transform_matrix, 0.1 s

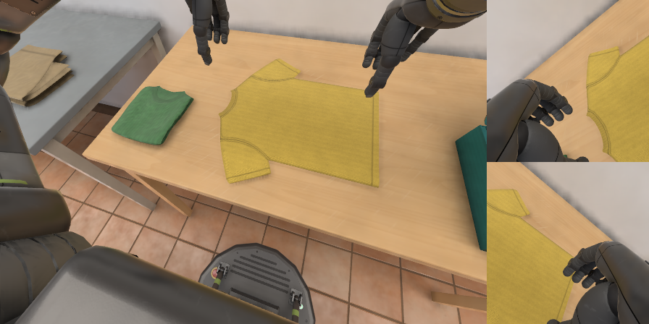R 479 -78 222, 0 0 -100, 100 0 0, 58, tips 15 11 124, 21 83 126, 4 83 125, -12 82 122, -27 86 109. L 493 209 223, -1 0 -100, -100 0 1, 57, tips 15 -11 124, 21 -84 126, 4 -83 125, -12 -82 122, -27 -86 109. Base. Head 18 51. Camera 151 25 435, 45 20 -87, 31 -95 -6
right matrix: 0.000 1.000 -0.005 0.479 1.000 0.000 -0.002 -0.078 -0.002 -0.005 -1.000 0.222; gripper: 0.058; thumb: 0.015 0.011 0.124; index: 0.021 0.083 0.126; middle: 0.004 0.083 0.125; ring: -0.012 0.082 0.122; little: -0.027 0.086 0.109
left matrix: 0.001 -1.000 -0.007 0.493 -1.000 -0.001 -0.001 0.209 0.001 0.007 -1.000 0.223; gripper: 0.057; thumb: 0.015 -0.011 0.124; index: 0.021 -0.084 0.126; middle: 0.004 -0.083 0.125; ring: -0.012 -0.082 0.122; little: -0.027 -0.086 0.109
base: 0.000 0.000 0.000
head: 0.322 0.888

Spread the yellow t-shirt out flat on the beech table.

right matrix: 0.000 1.000 -0.003 0.501 1.000 0.000 -0.001 -0.087 -0.001 -0.003 -1.000 0.206; gripper: 0.053; thumb: 0.015 0.012 0.124; index: 0.021 0.082 0.126; middle: 0.004 0.080 0.125; ring: -0.012 0.080 0.122; little: -0.027 0.085 0.109
left matrix: 0.001 -1.000 -0.002 0.522 -1.000 -0.001 -0.001 0.199 0.001 0.002 -1.000 0.207; gripper: 0.052; thumb: 0.015 -0.012 0.124; index: 0.021 -0.082 0.126; middle: 0.004 -0.080 0.125; ring: -0.012 -0.080 0.122; little: -0.027 -0.085 0.109
